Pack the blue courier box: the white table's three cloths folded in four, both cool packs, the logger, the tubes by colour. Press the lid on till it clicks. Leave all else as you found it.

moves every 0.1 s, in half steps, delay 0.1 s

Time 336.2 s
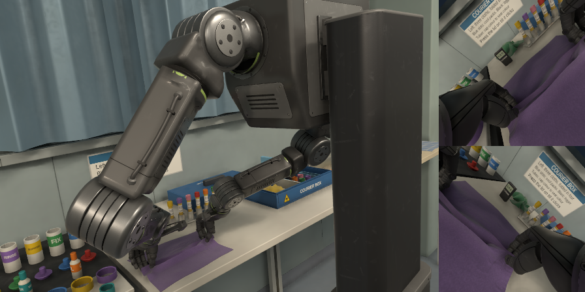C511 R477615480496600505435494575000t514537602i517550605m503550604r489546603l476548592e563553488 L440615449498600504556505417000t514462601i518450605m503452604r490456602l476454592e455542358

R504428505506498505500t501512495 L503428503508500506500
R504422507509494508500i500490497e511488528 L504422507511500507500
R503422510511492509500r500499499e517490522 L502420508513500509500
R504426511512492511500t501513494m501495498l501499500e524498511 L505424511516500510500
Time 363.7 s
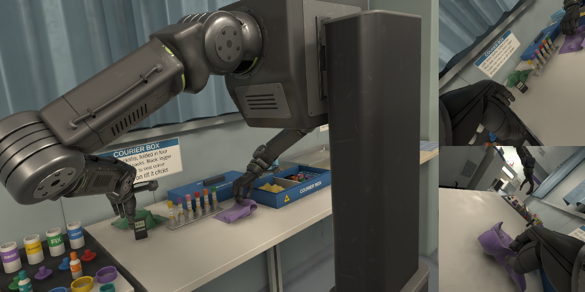C511 R511611537481597486422476442000t513536602i517550605m503549604r490545603l477546592e579530520 L432583451496598517527517405045t512490604i518432605m503432605r489431602l477429592e437518352

R506500477 L506498477 B508495500
R506498473 L506498473 B509494500
R507498467 L505498469 B510493500
R508498464 L508500464 B511493500
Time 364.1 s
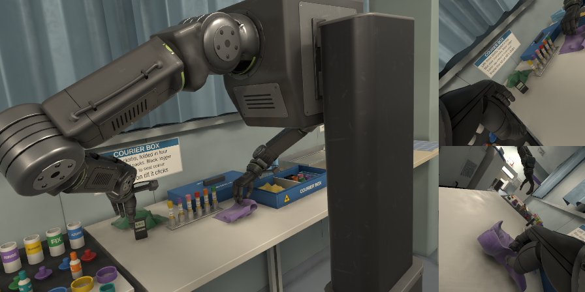C511 R511611537481597486422476442000t513536602i517550605m503549604r490545603l477546592e582529524 L432583452496598517527517405045t512490604i518432605m503432605r489431602l477429592e437515353

R507498460 L509500462 B512493500
R509500460 L508498458 B513492500
R508498458 L507498456 B514492500
R507498456 L507498456 B514491500
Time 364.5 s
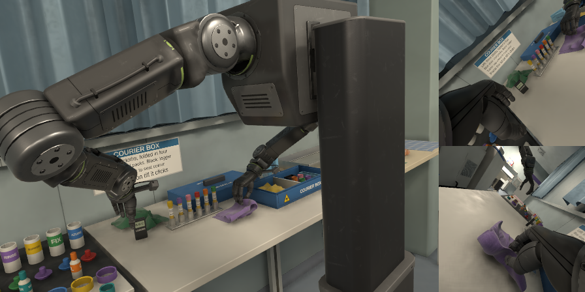C511 R511611537481597486422476442000t513536602i517550605m503549604r490545603l477546592e585529530 L432583452496598517527518405045t512490604i518432605m503432605r489431602l477429592e437510356

R509498455 L509500455 B514491500
R509500453 L509500453 B515491500
R509498453 L509500453 B515492500
R507498454e516494499 L507500454 B514491500
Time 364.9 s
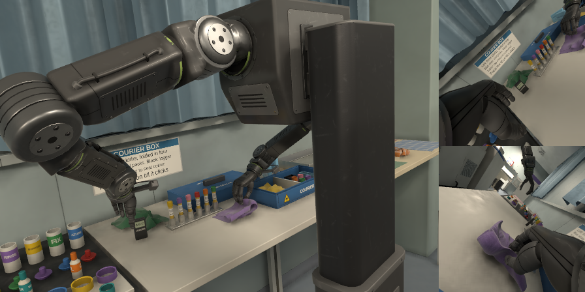C511 R511611538481597486422476442000t513536602i517550605m503549604r490545603l477546592e588529536 L432583452496598517527517405045t512490604i518432605m503432605r489431602l477429592e436504359

R507498454e515492502 L507500454 B513491500
R509498455 L509498455 B513492500
R508498458 L510498457 B513493500
R507500460 L509500460 B512493500
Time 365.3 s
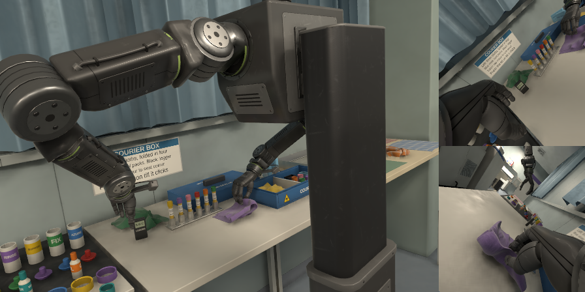C511 R510611537481597486422476442000t513536602i517550605m503549604r490545603l477546592e590527543 L432583452496598517527517405045t512490604i518432605m503432605r489431602l477429592e434498364

R506500465 L508500464 B510493500
R507500469 L507500469 B509494500
R506498471 L508498472e473454527 B508495500
R505498475 L507496475e475462522 B507496501
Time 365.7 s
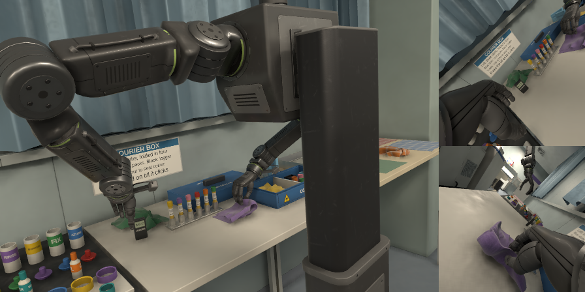C511 R511611537481597486422476442000t513536602i517550605m503549604r490545603l477546592e591527547 L432583452496598517527517405045t512490604i518432605m503432605r489431602l477429592e431490371

R502498480 L504498480e484472515 B505497501
R504498484 L503498482 B504498500
R503498489
L503498491
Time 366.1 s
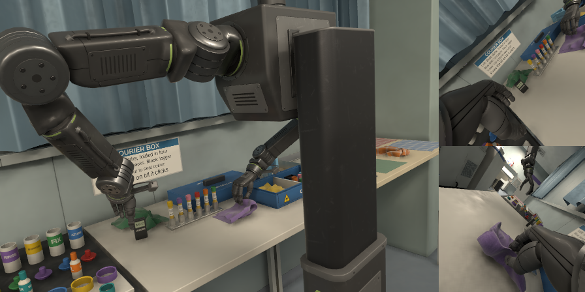C511 R510611537481597485422476442000t513536602i517550605m503549604r490544603l477546592e591527549 L432583451496598517527518405045t512490604i518432605m503432605r489431602l477429592e428487375

hold
hold
hold
R502500499 L500498500
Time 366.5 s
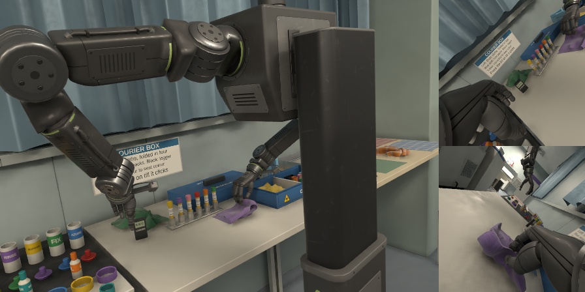C511 R510611536481597485422476442000t513536602i517550605m503549604r490544603l477546592e591527549 L432583451496598517527517405045t512490604i518432605m503432605r489431602l477429592e428486375

hold
hold
hold
R504494501
R507486504501500498500
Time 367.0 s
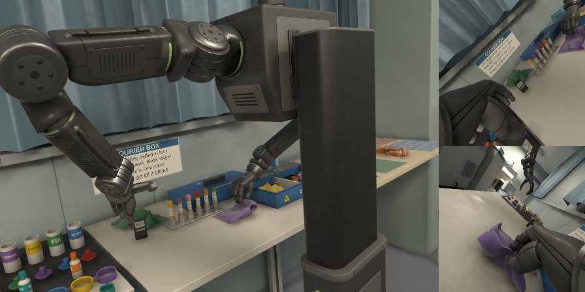C511 R511611536481597485422476442000t513536602i517550605m503549604r490544603l477546592e592527549 L432583451496598517527517405045t512490604i518432605m503432605r489431602l477429592e428486375

R516476510503500495500
R522466516505500494500
R527462521506500494500
R532460524506500494500
